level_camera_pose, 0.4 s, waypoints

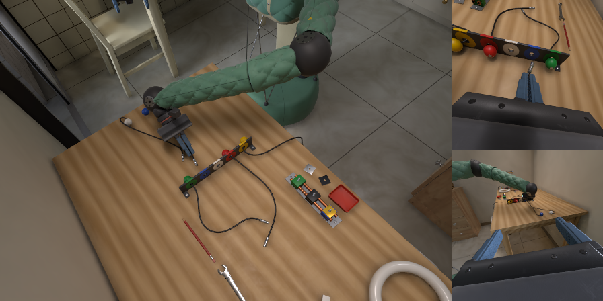R -459 695 1118, 35 15 -92, -91 -18 -38, 110. L -208 843 495, 47 59 -66, -82 0 -58, 3. Camera 1642, -9 86 50, 100 10 0
R385674529535515408409482462110 L448711374547559434418500442003

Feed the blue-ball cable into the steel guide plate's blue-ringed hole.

L449713370559558444431501428000
